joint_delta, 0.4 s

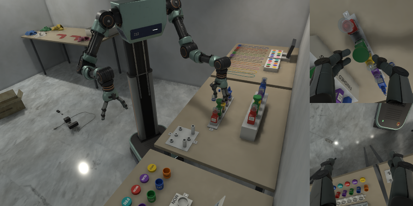R joints 0 38 110 39 -105 -90, 410 -387 222, 0 0 -100, -21 98 0, 126, tips 0 -75 146, 12 74 147, -12 74 147. L joints 29 1 68 1 -96 -1, 575 246 156, 1 0 -100, -100 1 -1, 51, tips 0 34 145, 12 -33 147, -12 -33 146. Torso joints 901. Base. Camera 1404 -583 897, -76 35 -55, 47 88 -9

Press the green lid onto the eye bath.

Ri500500500m500500500 L505501501502487500501t500500500i500500500m500500500 B500500500
